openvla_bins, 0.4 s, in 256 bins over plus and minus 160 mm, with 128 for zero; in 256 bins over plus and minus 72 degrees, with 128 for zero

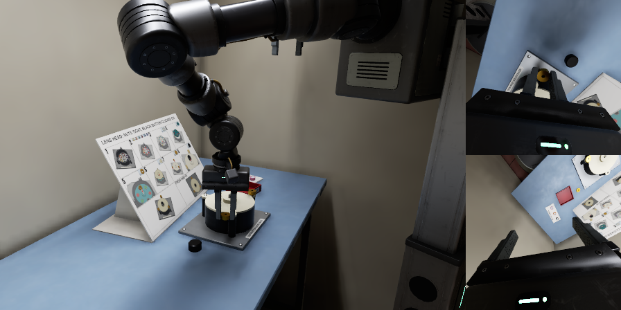R 184 -349 1125, -2 96 29, -76 17 -63, 110. L -18 147 833, -2 96 29, -100 -4 6, 23. Base. Camera 479, 2 -96 -29

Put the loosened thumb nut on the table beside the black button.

128 128 128 128 128 128 255 113 165 107 126 205 152 1 128 128 128
